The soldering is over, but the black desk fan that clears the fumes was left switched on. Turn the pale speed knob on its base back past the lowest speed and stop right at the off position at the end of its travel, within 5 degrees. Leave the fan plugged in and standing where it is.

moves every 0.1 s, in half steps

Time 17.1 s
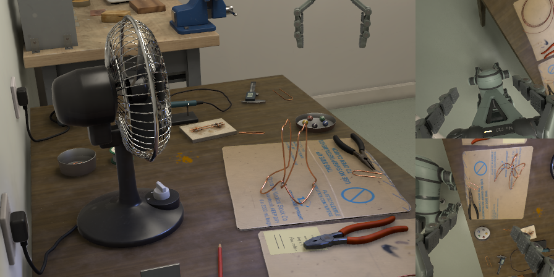C524 R564594568500600500402500518116e610541497 L677573465500600500402500518116e758528488

hold
hold
hold
hold
hold
hold
hold
hold
hold
hold
hold
hold
hold
hold
hold
hold
R500500500
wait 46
R489502491497506503460
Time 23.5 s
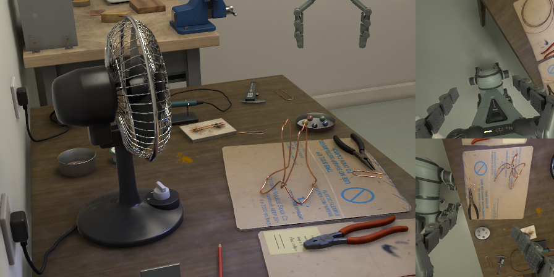C524 R564594568500600500402500518116e610541497 L677573465500600500402500518116e758528488

R475504481494512506460
R460508469491520511460
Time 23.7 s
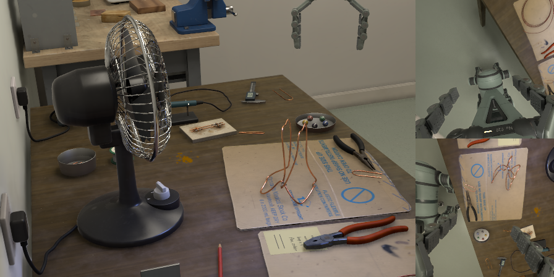C524 R561594566498600498403498522116e609542497 L677573465500600500402500518116e758528488

R447512461488526515500
R441514457486530515460
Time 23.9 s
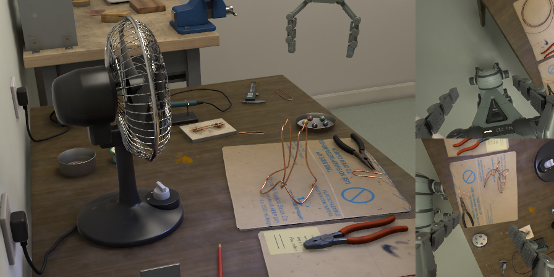C524 R555595561492600494405494532102e608544495 L677573465500600500402500518116e758528488

R438514456487530517460
R438514456487530517463
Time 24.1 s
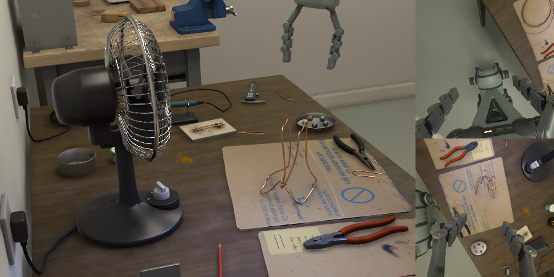C524 R549597556485598490410491543074e607547493 L677573465500600500402500518116e758528488

R438514456485532518500
R439514457485532518500e503518484
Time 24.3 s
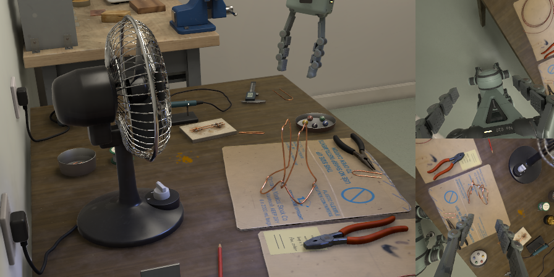C524 R542599551478597487417488554052e606550491 L677573465500600500402500518116e758528488

R439514457485530518500e504522482
R438514456485530518500e503528478
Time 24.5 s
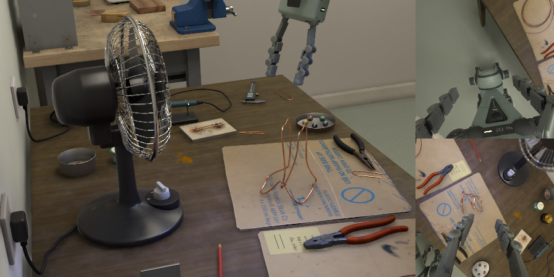C524 R535600547471594485424487564052e606552490 L677573465500600500402500518116e758528488

R438516456487532517500e505530477
R439516457487532517500e507532477
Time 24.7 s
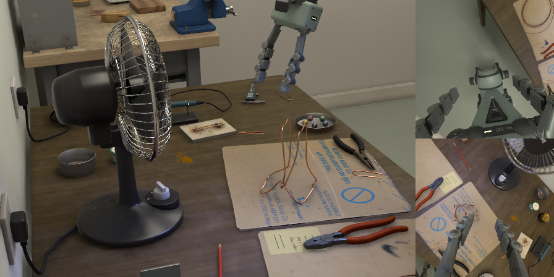C524 R529602541463592484434486574052e607556487 L677573465500600500402500518116e758528488

R437516458486530520500
R438518460486530520500
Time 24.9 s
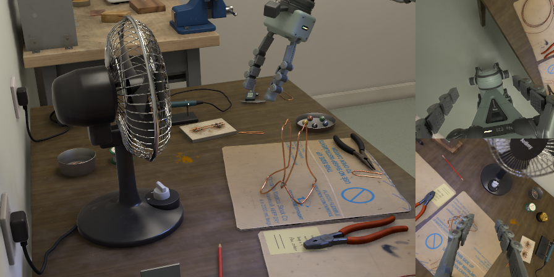C524 R522604537455588484444486581052e607560485 L677573465500600500402500518116e758528488

R438518460487532517500
R438520460487532517500
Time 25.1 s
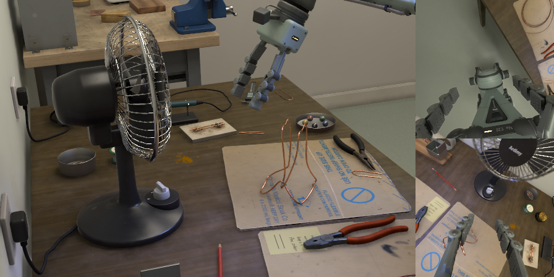C524 R517605533450585485452487587052e608564482 L677573465500600500402500518116e758528488

R438522460487530517500
R439524464487530517500
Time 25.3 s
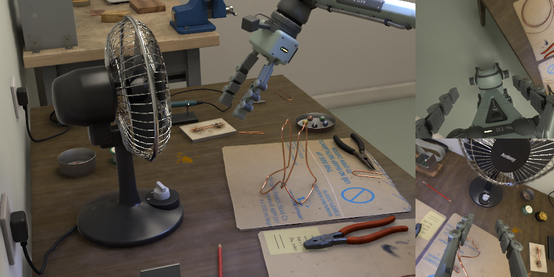C524 R508608528442580488466490594052e608569480 L677573465500600500402500518116e758528488

R440526466487530517500
R440530468488530519500
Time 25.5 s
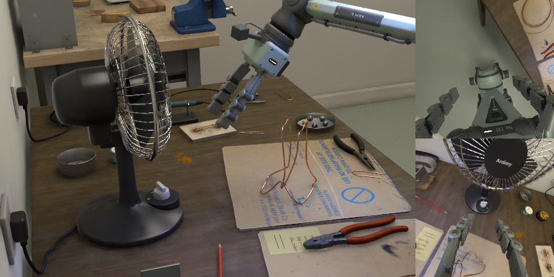C524 R502611524436576491478493597052e608574478 L677573465500600500402500518116e758528488

R446534472487530517500
R460530482490524514500
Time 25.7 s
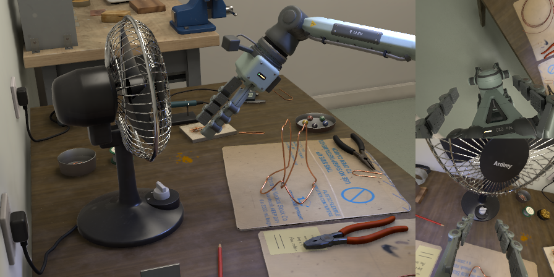C524 R496615520431572495489497599052e608579476 L677573465500600500402500518116e758528488

R474522492493516511500
R488512496
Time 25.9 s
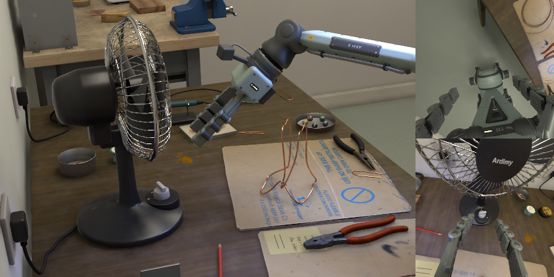C524 R493617520428569497495499600052e609582475 L677573465500600500402500518116e758528488

hold
R500500500
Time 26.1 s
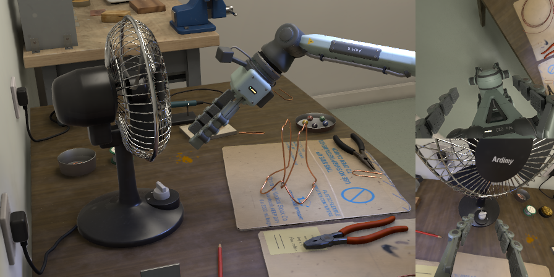C524 R492618519427568498497500600052e609583475 L677573465500600500402500518116e758528488

hold
hold
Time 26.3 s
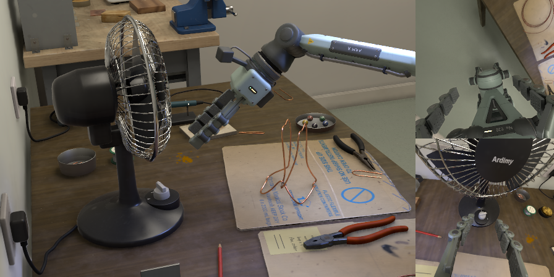C524 R492618519427568498497500600052e609583475 L677573465500600500402500518116e758528488

hold
hold
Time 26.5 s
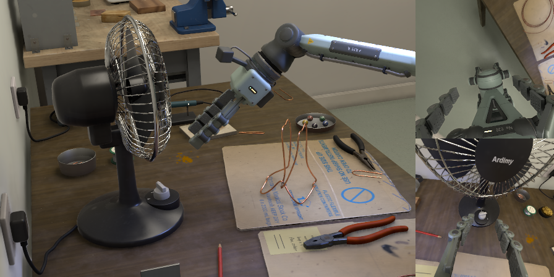C524 R492618519427568498497500600052e609583475 L677573465500600500402500518116e758528488

hold
hold
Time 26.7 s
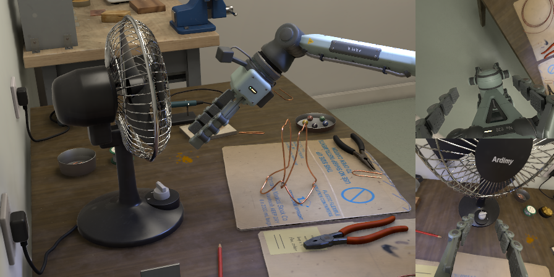C524 R492618519427568497496500600052e609583475 L677573465500600500402500518116e758528488

hold
hold
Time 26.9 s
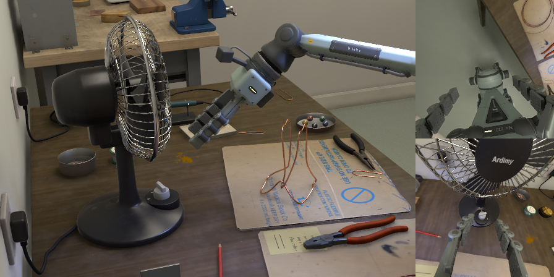C524 R492618519427568497496500600052e609583475 L677573465500600500402500518116e758528488

hold
hold
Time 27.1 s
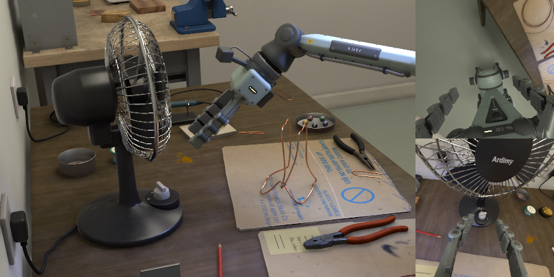C524 R492618519427568497496500600052e609583475 L677573465500600500402500518116e758528488

hold
hold
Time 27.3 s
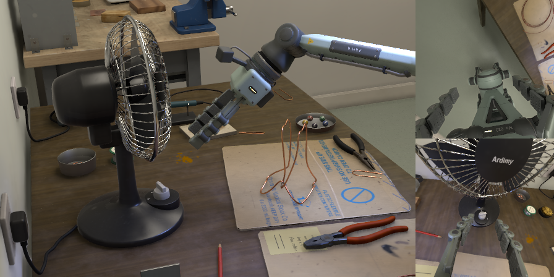C524 R492618519427568497496500600052e609583475 L677573465500600500402500518116e758528488

hold
hold
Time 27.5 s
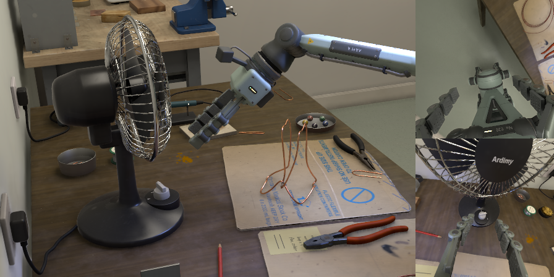C524 R492618519427568498496500600052e609583475 L677573465500600500402500518116e758528488

hold
hold
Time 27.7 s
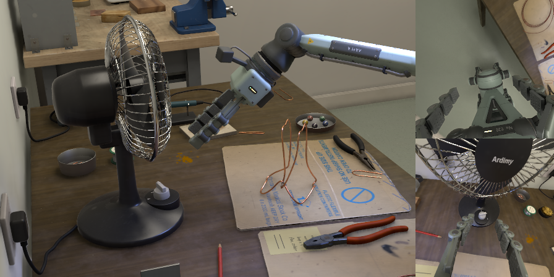C524 R492618519427568498496500600052e609583475 L677573465500600500402500518116e758528488

hold
hold
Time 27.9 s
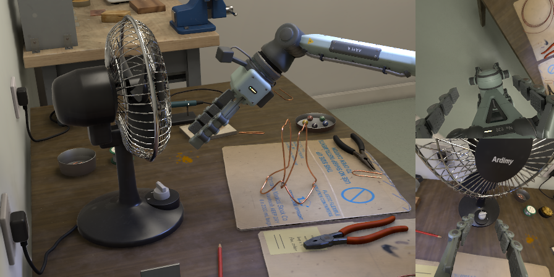C524 R492618519427568498496500600052e609583475 L677573465500600500402500518116e758528488

hold
hold
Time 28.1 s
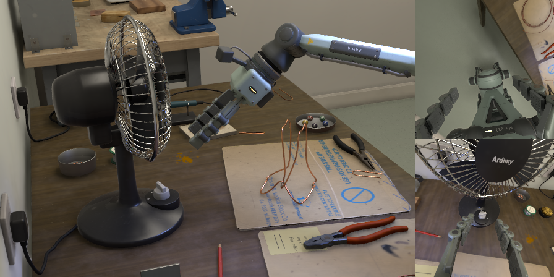C524 R492618519427568498496500600052e609583475 L677573465500600500402500518116e758528488

hold
hold
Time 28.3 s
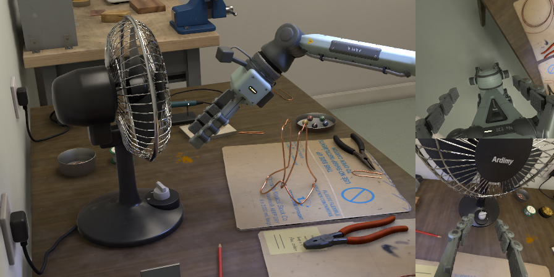C524 R492618519427568498496500600052e609583475 L677573465500600500402500518116e758528488

hold
hold
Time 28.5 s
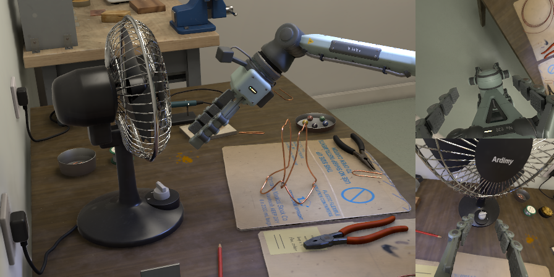C524 R492618519427568497496500600052e609583475 L677573465500600500402500518116e758528488

hold
hold
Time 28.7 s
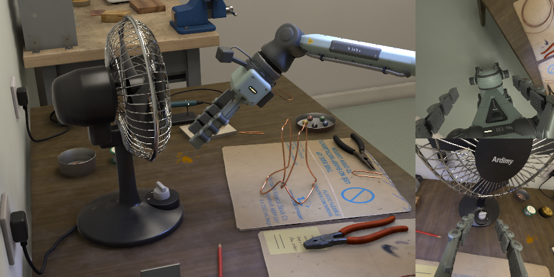C524 R492618519427568497496500600052e609583475 L677573465500600500402500518116e758528488

hold
hold
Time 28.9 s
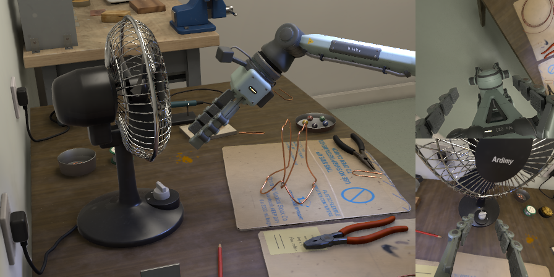C524 R492618519427568497496500600052e609583475 L677573465500600500402500518116e758528488

hold
hold
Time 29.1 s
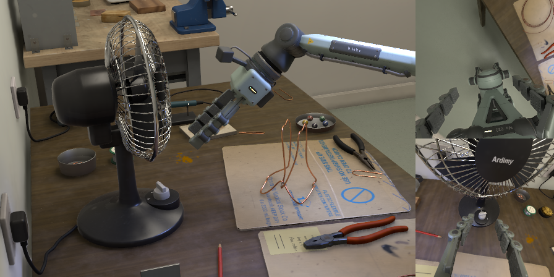C524 R492618519427568497496500600052e609583475 L677573465500600500402500518116e758528488

hold
hold
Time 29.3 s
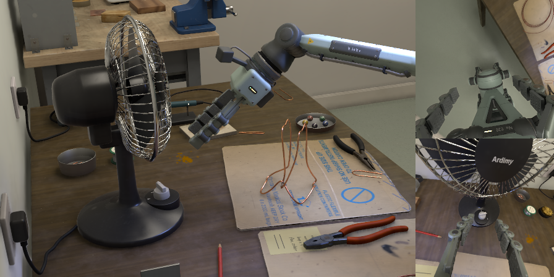C524 R492618519427568497496500600052e609583475 L677573465500600500402500518116e758528488

hold
hold
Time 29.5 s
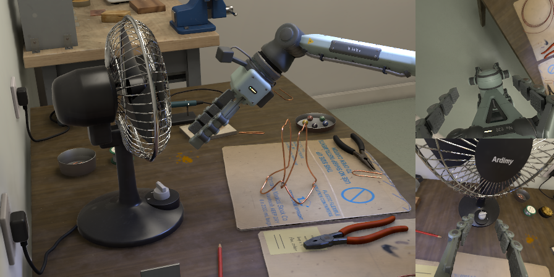C524 R492618519427568497496500600052e609583475 L677573465500600500402500518116e758528488

hold
hold
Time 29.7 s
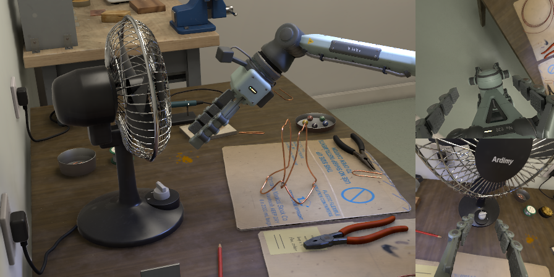C524 R492618519427568497496500600052e609583475 L677573465500600500402500518116e758528488

hold
hold
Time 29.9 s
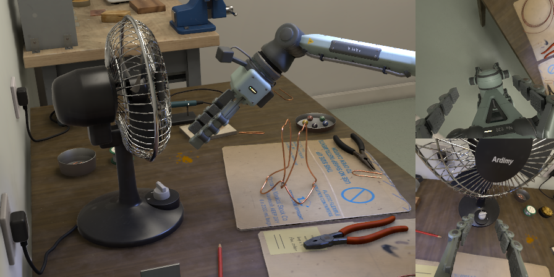C524 R492618519427568498496500600052e609583475 L677573465500600500402500518116e758528488

hold
hold
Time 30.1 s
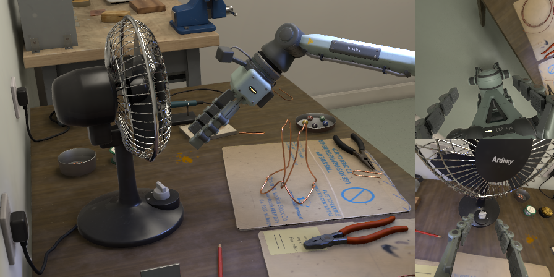C524 R492618519427568497496500600052e609583475 L677573465500600500402500518116e758528488

hold
hold
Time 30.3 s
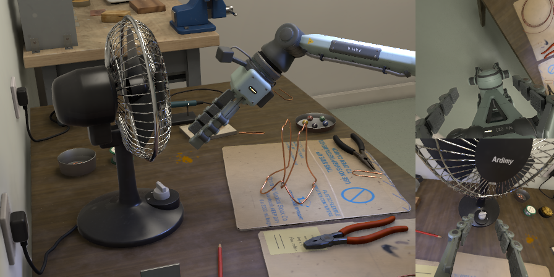C524 R492618519427568497496500600052e609583475 L677573465500600500402500518116e758528488

hold
hold
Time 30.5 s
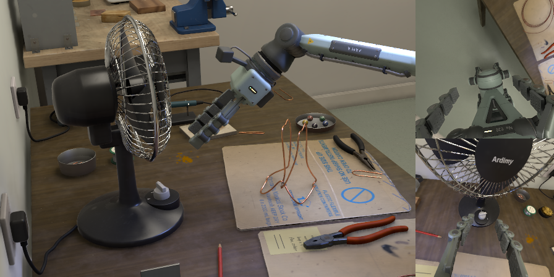C524 R492618519427568498496500600052e609583475 L677573465500600500402500518116e758528488

hold
hold
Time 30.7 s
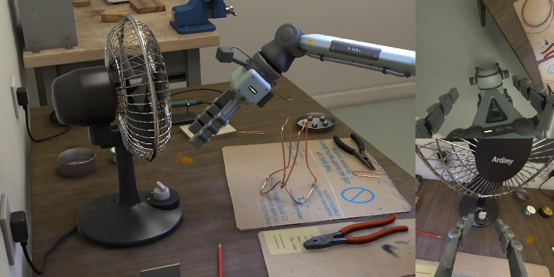C524 R492618519427568497496500600052e609583475 L677573465500600500402500518116e758528488

hold
hold
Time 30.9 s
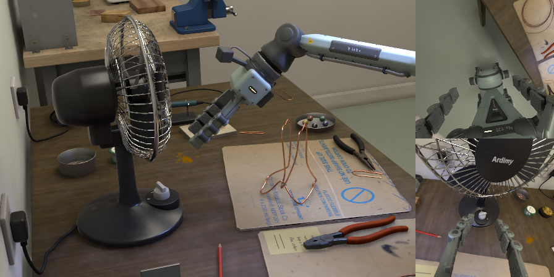C524 R492618519427568498496500600052e609583475 L677573465500600500402500518116e758528488

hold
hold
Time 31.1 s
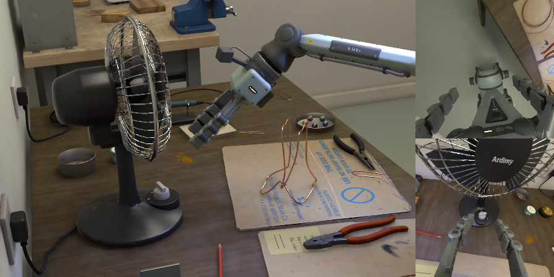C524 R492618519427568497496500600052e609583475 L677573465500600500402500518116e758528488

hold
R490514497500506500500
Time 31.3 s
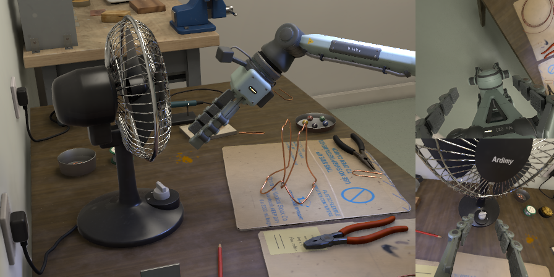C524 R492618519427568497496500600052e609583475 L677573465500600500402500518116e758528488

R477532493500514500500
R461554490501522502500
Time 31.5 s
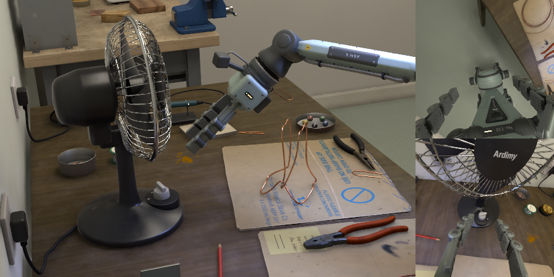C524 R490622518427568501502500600052e608586475 L677573465500600500402500518116e758528488

R452568491501526502500
R451570493501526502500
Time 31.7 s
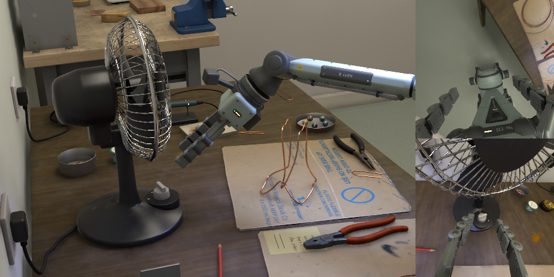C524 R484629517427568509511500599052e606592475 L677573465500600500402500518116e758528488

R456564496499524503500
R466554499499520503500
